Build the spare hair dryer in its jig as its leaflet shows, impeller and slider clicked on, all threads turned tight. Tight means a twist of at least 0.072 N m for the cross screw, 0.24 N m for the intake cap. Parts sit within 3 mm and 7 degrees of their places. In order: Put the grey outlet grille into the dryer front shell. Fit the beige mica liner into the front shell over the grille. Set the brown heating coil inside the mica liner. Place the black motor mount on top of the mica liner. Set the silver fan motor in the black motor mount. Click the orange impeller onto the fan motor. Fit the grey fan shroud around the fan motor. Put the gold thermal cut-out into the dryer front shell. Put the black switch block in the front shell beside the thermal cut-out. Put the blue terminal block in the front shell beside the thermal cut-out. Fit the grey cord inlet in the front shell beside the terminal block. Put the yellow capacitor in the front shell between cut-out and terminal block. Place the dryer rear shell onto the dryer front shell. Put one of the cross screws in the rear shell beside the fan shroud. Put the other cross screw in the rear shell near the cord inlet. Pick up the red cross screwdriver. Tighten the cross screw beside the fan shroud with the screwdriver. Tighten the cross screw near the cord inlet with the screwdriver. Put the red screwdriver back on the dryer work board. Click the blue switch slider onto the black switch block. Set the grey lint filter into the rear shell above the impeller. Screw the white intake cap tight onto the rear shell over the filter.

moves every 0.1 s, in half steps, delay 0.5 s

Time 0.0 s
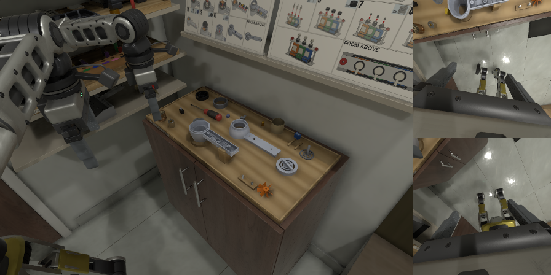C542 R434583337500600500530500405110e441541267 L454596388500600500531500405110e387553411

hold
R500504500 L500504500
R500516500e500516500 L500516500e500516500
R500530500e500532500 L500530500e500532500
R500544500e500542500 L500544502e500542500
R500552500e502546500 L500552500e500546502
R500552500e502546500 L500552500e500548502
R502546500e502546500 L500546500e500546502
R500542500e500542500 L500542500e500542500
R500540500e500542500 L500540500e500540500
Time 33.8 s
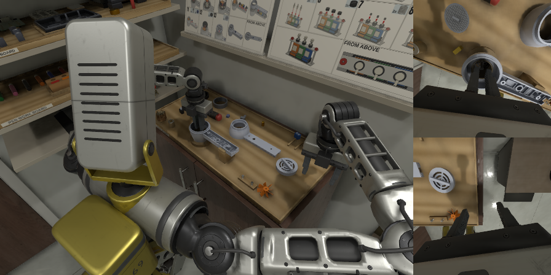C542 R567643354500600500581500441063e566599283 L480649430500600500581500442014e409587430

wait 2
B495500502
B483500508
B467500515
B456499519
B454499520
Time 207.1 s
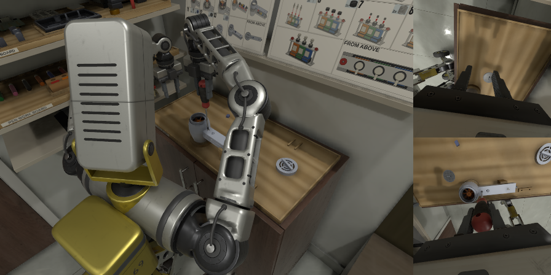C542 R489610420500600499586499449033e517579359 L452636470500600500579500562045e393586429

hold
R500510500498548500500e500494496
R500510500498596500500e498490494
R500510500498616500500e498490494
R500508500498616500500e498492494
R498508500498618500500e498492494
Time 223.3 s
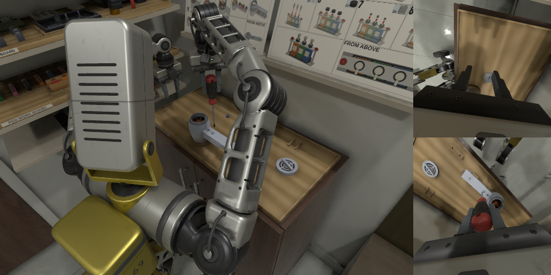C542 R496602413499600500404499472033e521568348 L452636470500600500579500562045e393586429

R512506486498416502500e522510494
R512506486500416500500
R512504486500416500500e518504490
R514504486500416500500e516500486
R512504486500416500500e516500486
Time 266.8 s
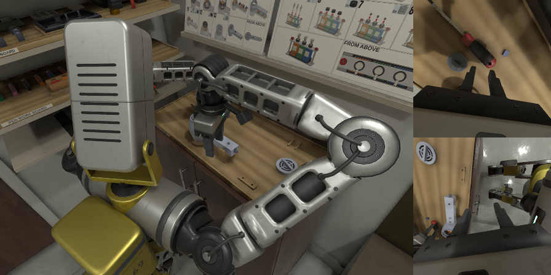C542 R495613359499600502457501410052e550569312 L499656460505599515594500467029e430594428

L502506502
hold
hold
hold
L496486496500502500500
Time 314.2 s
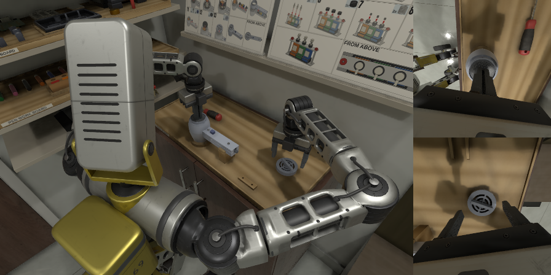C542 R556659385500600500582500443088e568607314 L480640430497600505584500554004e410578425

hold
hold
hold
L500500500500500500510
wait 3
L500492502
L498472502
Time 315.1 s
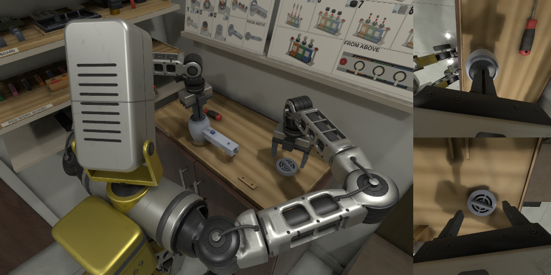C542 R556659385500600500582500443088e568607314 L480640430497600505584500554014e410578425

R498500502 L492464508500502498500
L480476520498508498500
L462492538498514500500
L443500559498518500500
L427502573498522498500e434524511
R500500500 L421504581496526498500e432526507
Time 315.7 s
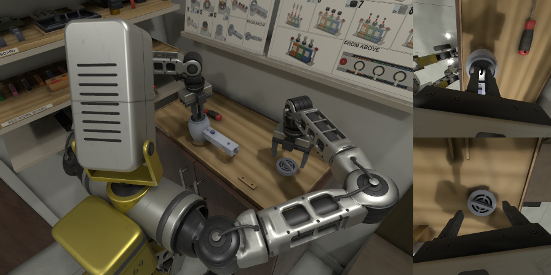C542 R556659385500600500582500443088e568607315 L480637431497600505584500554014e409577424

L421504581496526498500e440528507
L421506579496526500500e448528505
L427504573498524500500
L443502557498518500500
L462502538500512500500
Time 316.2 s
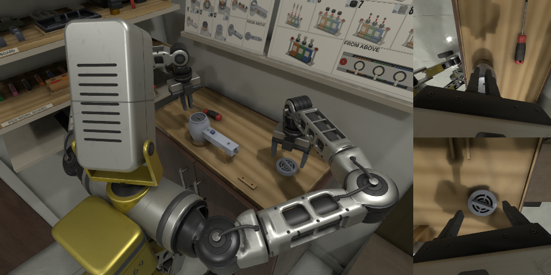C542 R555659386500600500582500443088e568608315 L466635445499600503592499540014e395582427

L482502518
hold
hold
hold
hold
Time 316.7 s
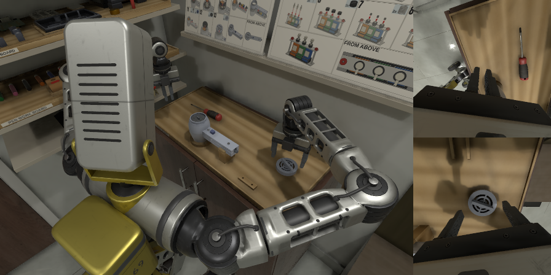C542 R555659386500600500582500443088e568607315 L448636463501600500598499521014e385588428

R502522500
R502540500
R502540500
R502526500
R500516500
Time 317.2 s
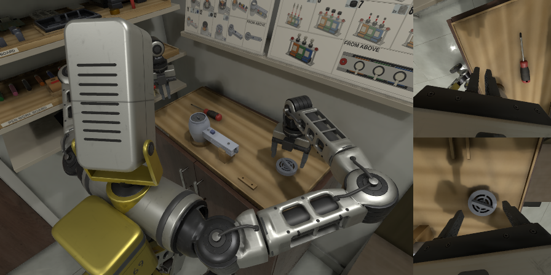C542 R555659386500600500582500443088e568607315 L446636464501600500598499520014e384589428

R500508500
R500504500
hold
hold
R500500500500500500477
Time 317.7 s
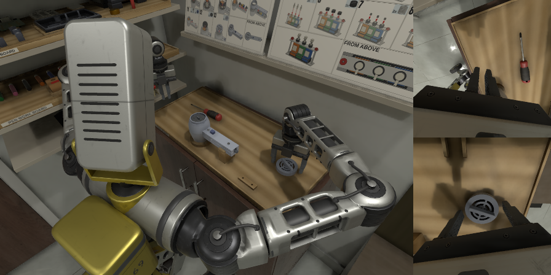C542 R556667386500600500582500443088e568611315 L446636464501600500598499520014e384589428

hold
hold
hold
hold
R500500500500500500493
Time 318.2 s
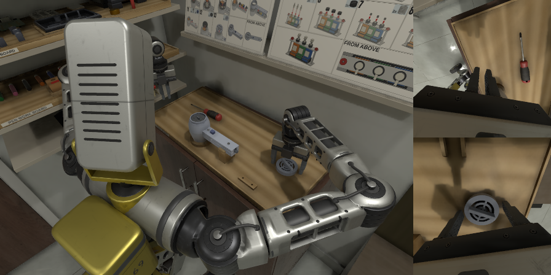C542 R556668386500600500582500443076e568611315 L446636464501600500598499520014e384589428

R500500500500500500504
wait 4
R488480508500496500500
R472458516500492500500
R446444533500486500500
R424440545500480500500
R413438553500478500500
R409438553500476500500e461462572
R407440555500474500500e453460575
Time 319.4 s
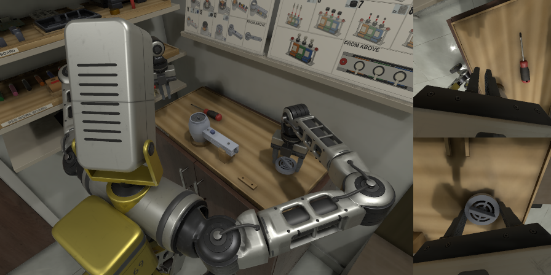C542 R553663387500600500584500445070e568609317 L447636464501600500598499520014e384589428

R405444555500474500500
R403452557500474500500
R401458559500474500500
R399464561502474502500
R399468561502474502500
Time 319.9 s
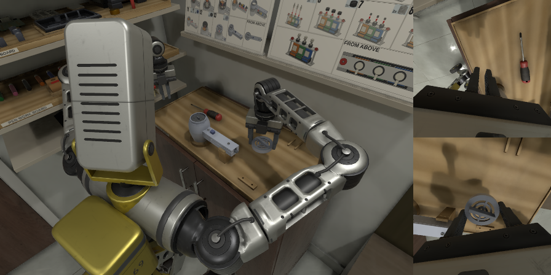C542 R531647401501600500593499464070e559600335 L446636464500600500598499520014e384589428

R397476561502472500500
R399486559500472500500
R411496551500476500500
R428500543502482500500
R452504531502488500500
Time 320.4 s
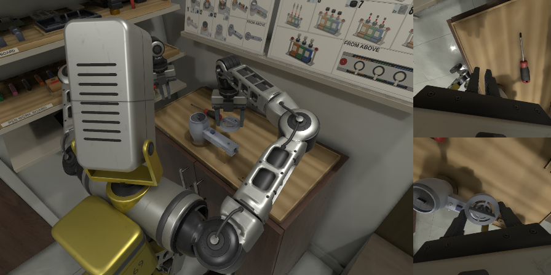C542 R504636416500600500599500487070e539595355 L446636464500600500598500520014e384589428

R472506518502492500500
R486510510
R494510504
R498508502
R500506500
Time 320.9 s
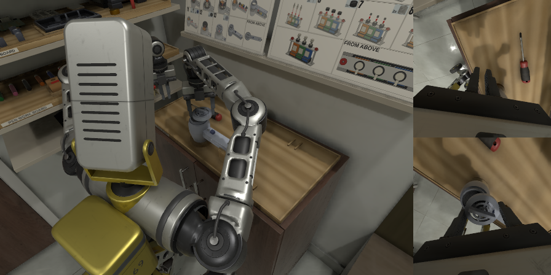C542 R482634429500600499600500507070e515595367 L446636464501600500598499520014e384589428

R500504500500498500500
hold
R502500500500500500500
hold
hold
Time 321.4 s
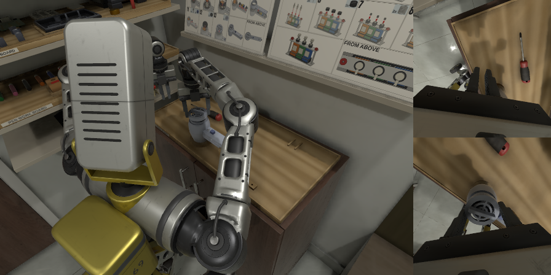C542 R480636430500600500600500509070e513596368 L446636464501600500598499520014e384589428

hold
R498504500
R498510500
R498510502
R502506502
R500504502
hold
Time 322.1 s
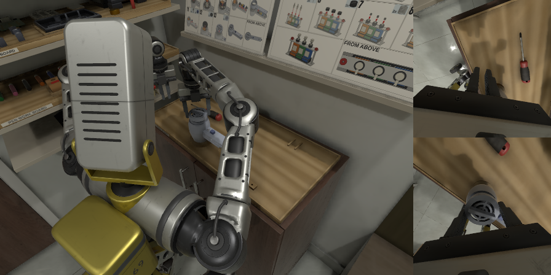C542 R480637430500600500600500509070e513596368 L446636464501600500598499520014e384589428

R498502500
R498500498
R500500498
R502500498
R502504500
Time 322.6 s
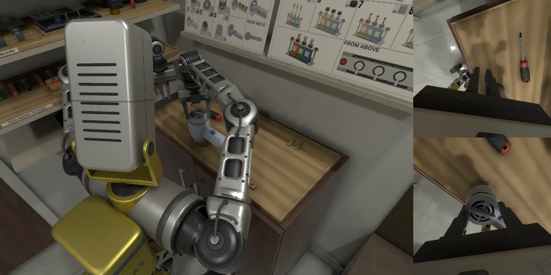C542 R480639431500600500600500509070e513597368 L446636464501600500598499520014e384589428

R500508500
hold
R500502500498500500500
hold
hold
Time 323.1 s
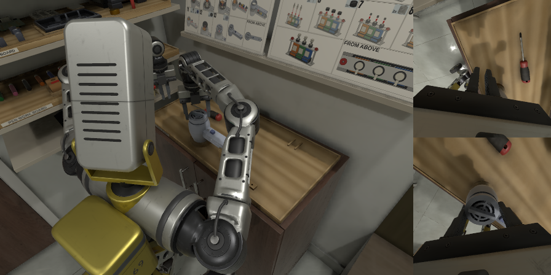C542 R480639430500600500600500509070e514597368 L446636464501600500598499520014e384589428

R500502500500548500500
R500502500498596500500
R500502500498616500500
R500502500500618500500
R500502500500618500500e502490494
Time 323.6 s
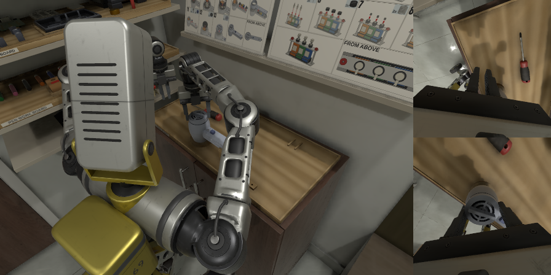C542 R480640430500600500600500509070e514597368 L446636464501600500598499520014e384589428

R500502500500618500500
R500502500500620500500
R500502500500620500500
R500502500500618500500
R500502502500618500500
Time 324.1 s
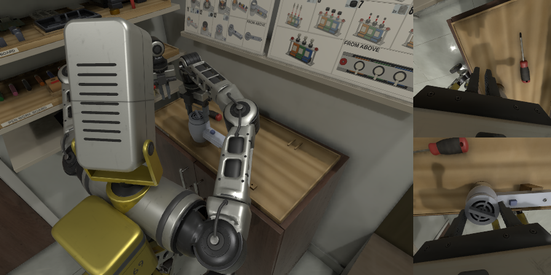C542 R480640430500600500562500422070e514596367 L446636464501600500598499520014e384589428

R500502502500618500500
R500502500500618500500
R500502500500618500500e496484494
R500502500500618500500
R500502500500618500500
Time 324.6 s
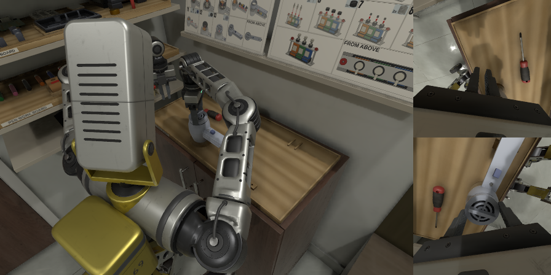C542 R480640430500600500459500409070e513594367 L446636464501600500598499520014e384589428

R500502500500618500500
R500502500500618500500
R500502500498618500500
R500502500498620500500
R500502500500620500500
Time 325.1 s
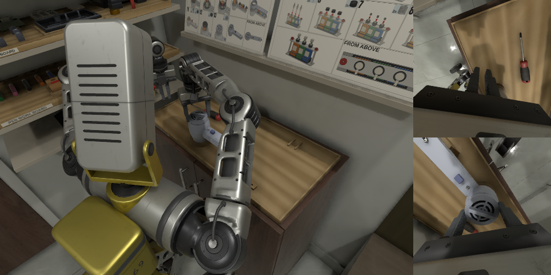C542 R480640430500600500400500495070e512590366 L446636464501600500598499520014e384589428

R500502498500618498500
R500502500498618500500
R500502500498618500500
R500502498498618500500
R500502498498618500500e488482494
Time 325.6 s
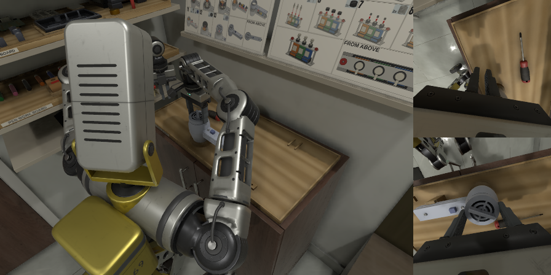C542 R480640430500600500450500587070e511588365 L446636464501600500598499520014e384589428

R500502498500610500516
R500502500500570500500
R500500500
R500500500498504500500
R500500500500492500500
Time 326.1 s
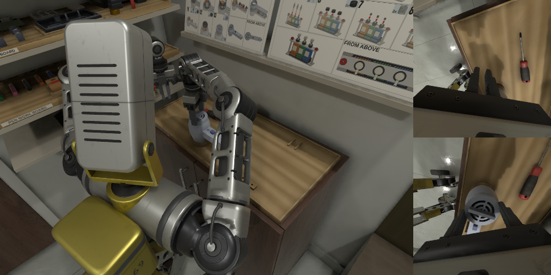C542 R480641430500600500554500584070e508584364 L446636464501600500598499519014e384589428

R500500500500456500500
R500498500500416500500
R500500500500396500500
R500500500500392500500
R500500500500392500500
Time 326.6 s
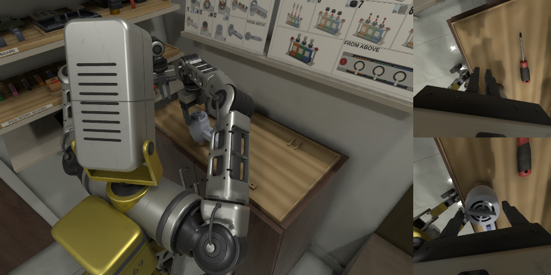C542 R480641430500600500576500565086e507583364 L446636464501600500598499520014e384588428

R500500502500400500479
R500500500500436500500
R500500500500476500500
hold
hold
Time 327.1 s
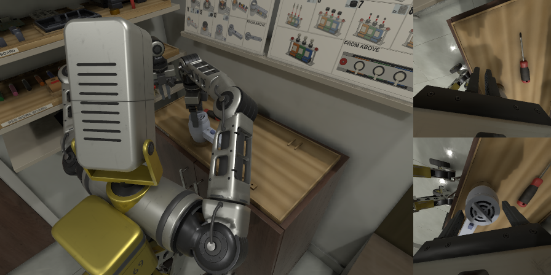C542 R480641430500600500496500600086e510586364 L446636464501600500598499520014e384588428

R500500500500500500492
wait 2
R500500500500546500500
R500500500500592500500
R500500500500612500500
R500500500500606500500
R500500500500574500500
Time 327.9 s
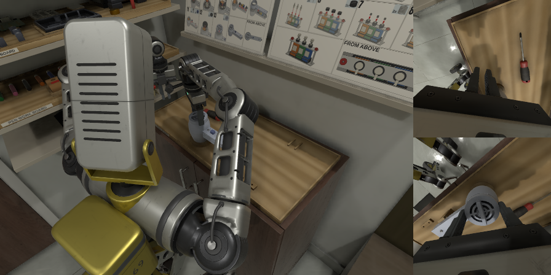C542 R480641430501600500468500595071e510587365 L446636464501600500598499520014e384588428

R500500500500540500500
R498500500500518500500
hold
R500500498
hold
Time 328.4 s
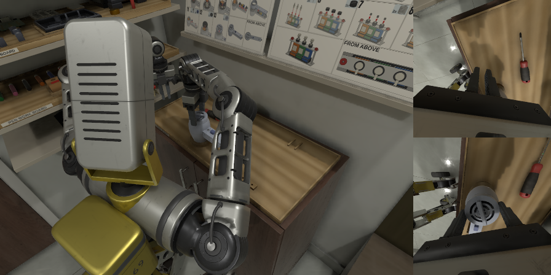C542 R480641430500600500548500588071e509585364 L446636464501600500598499520014e384588428

hold
R500500498500504500515
hold
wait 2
R502496500
R504478500500498500500
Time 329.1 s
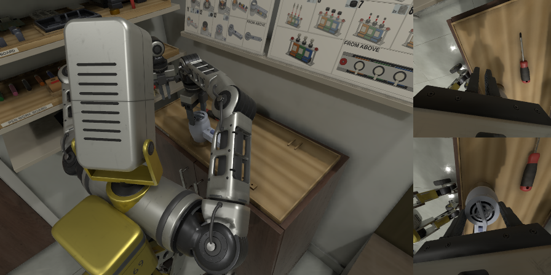C542 R480641431500600500553500585071e509584364 L446636464501600500598499520014e384588428

R508458496500496500500
R530454480
R554458463
R571464451e565456449
R575468447
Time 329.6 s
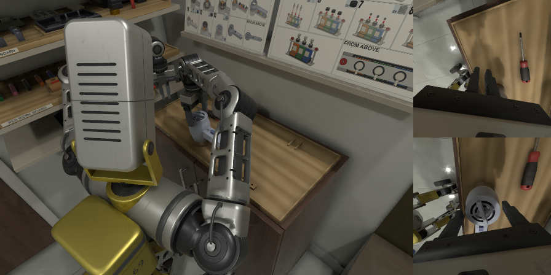C542 R480640430500600500554500584086e509584364 L446636464501600500598499520014e384588428

R563476453
R546482467
R524492484
hold
hold
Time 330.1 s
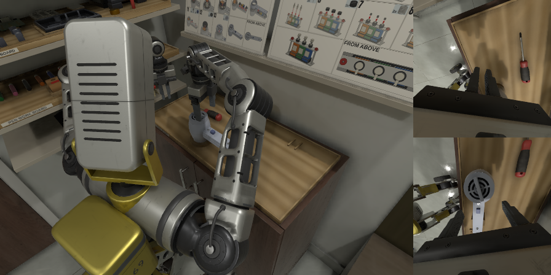C542 R493629422500600501553499585086e521574353 L446636464501600500598499520014e384589428

hold
hold
hold
hold
hold
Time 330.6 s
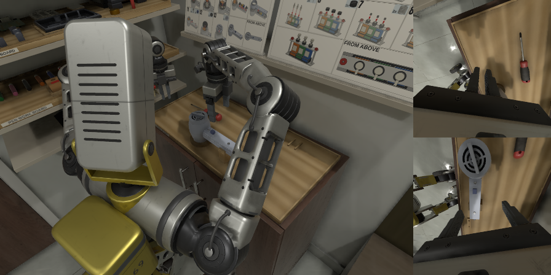C542 R501626416500600500553500585086e527572349 L446636464501600500598499520014e384589428

hold
hold
hold
hold
hold
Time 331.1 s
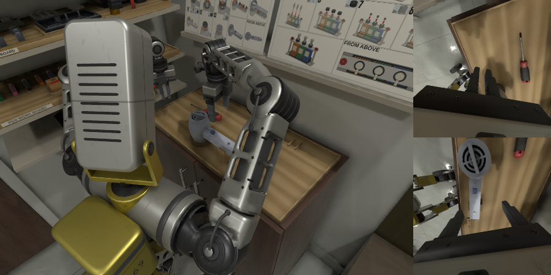C542 R501626416500600500553500585086e527572349 L446636464501600500598499520014e384589428

hold
hold
hold
hold
hold
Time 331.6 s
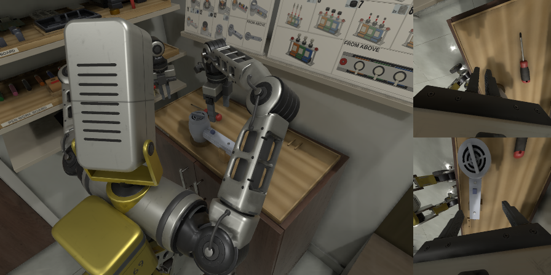C542 R501626416500600500553500585086e527572349 L446636464501600500598499520014e384589428

done
